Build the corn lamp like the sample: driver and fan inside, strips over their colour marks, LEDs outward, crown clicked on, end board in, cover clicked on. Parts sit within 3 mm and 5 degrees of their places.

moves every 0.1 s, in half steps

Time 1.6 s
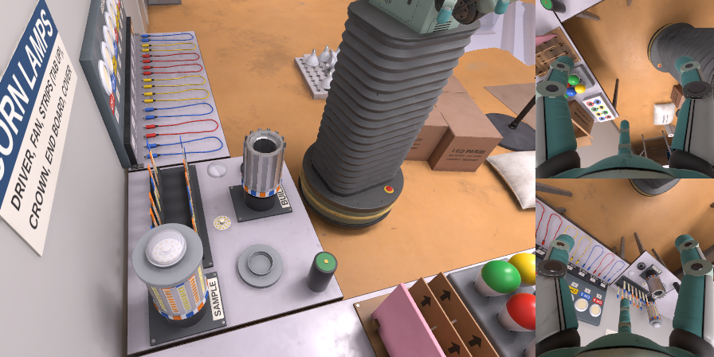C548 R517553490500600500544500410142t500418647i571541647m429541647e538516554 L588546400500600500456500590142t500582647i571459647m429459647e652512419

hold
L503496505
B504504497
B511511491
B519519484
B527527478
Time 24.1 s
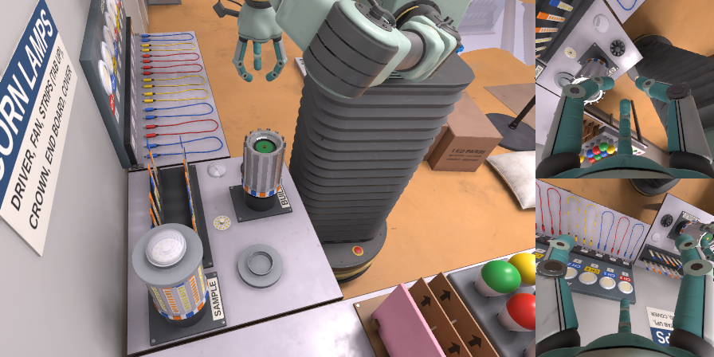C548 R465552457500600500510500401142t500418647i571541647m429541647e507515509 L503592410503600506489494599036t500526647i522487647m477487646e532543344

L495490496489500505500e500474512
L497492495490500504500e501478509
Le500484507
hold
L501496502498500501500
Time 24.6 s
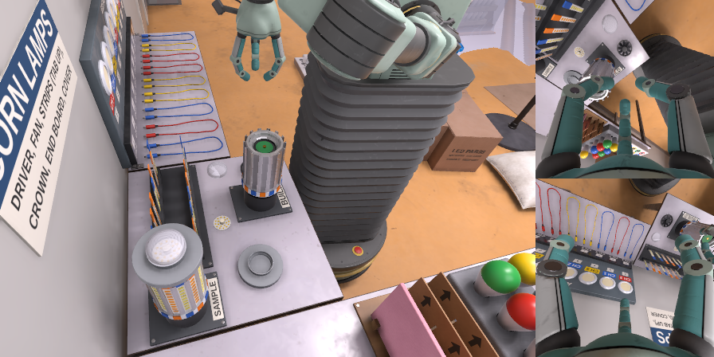C548 R465552457500600500510500401142t500418647i571541647m429541647e507515509 L502591408500600501489499599036t500526647i522487647m477487646e533539346

hold
hold
hold
L504506502
L504518502
L504544502
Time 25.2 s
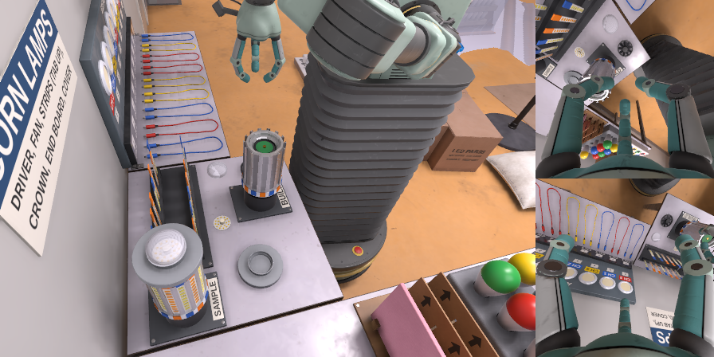C548 R465552457500600500510500401142t500418647i571541647m429541647e507515509 L502592408500600500489500599036t500526647i522487647m477487646e533539346

L501572502
L501608502
L501636502
L502654503
L502662503
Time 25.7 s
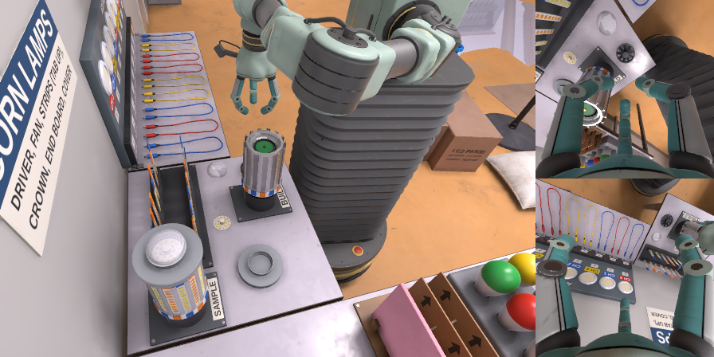C548 R465552457500600500510500401142t500418647i571541647m429541647e507515509 L501617408500600500489500599036t500526647i522487647m477487646e529552344

L502662503
L502660503
L504648502
L504632502
L503604501
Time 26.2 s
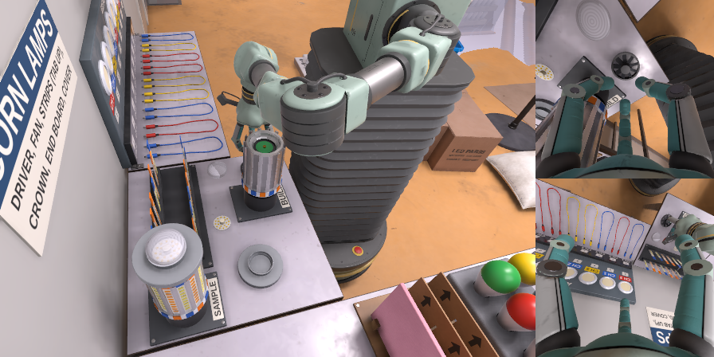C548 R465552457500600500510500401142t500418647i571541647m429541647e507515509 L502648408501600500489500599036t500526647i522487647m477487646e526571344

L503578501
L503548501
L502526503
L502510503
L502504503
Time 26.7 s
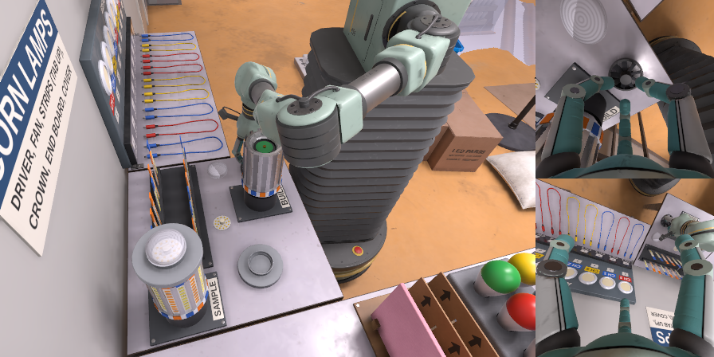C548 R465552457500600500510500401142t500418647i571541647m429541647e507515509 L502657408500600500489500599036t500526647i522487647m477487646e526579345

L501500502
hold
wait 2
L502502503
L503508505
L502522506
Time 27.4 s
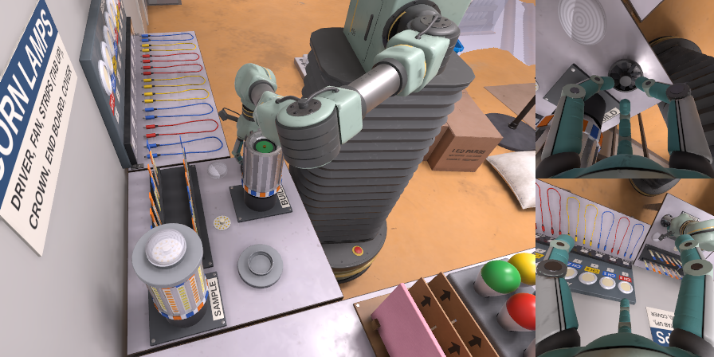C548 R465552457500600500510500401142t500418647i571541647m429541647e507515509 L502658409500600500489500599036t500526647i522487647m477487646e526579345

L502532506
L502536503
L501532502
L501522502
hold
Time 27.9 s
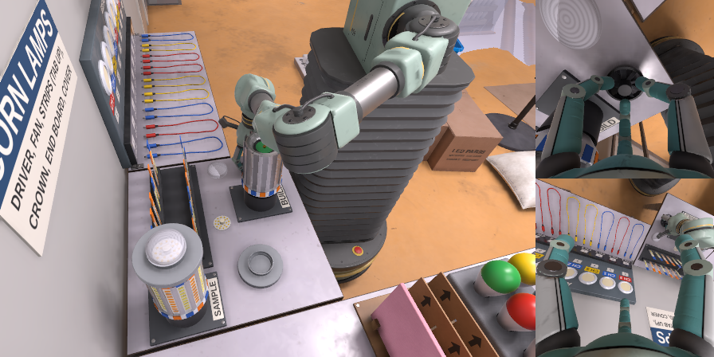C548 R465552457500600500510500401142t500418647i571541647m429541647e507515509 L502665409500600500489500599036t500526647i522487647m477487646e525583347

hold
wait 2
L503498501t500492500i493504500m507504500
Lt500488500i490506500m510505500
Lt500488500i490506500m511506500
Lt500497499i496502499m504502499
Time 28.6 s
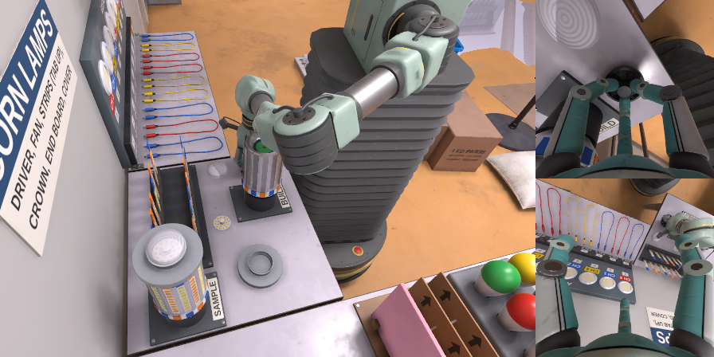C548 R465552457500600500510500401142t500418647i571541647m429541647e507515509 L502665409500600500489500599019t500517647i515491647m484491647e525584347

Lt500493496i490506494m510505494
Lt500487492i483510489m517510489
Lt500484491i480511487m520511487
Lt500485492i481511488m519511488
L502492503t500486493
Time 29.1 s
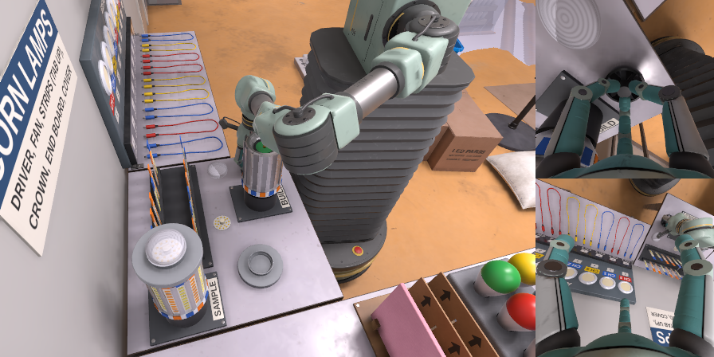C548 R465552457500600500510500401142t500418647i571541647m429541647e507515509 L502665409500600500489500599016t500515645i514492646m486492646e525584347

L502484503m518510489
L501468502
L501446502
L501416502
L501384502
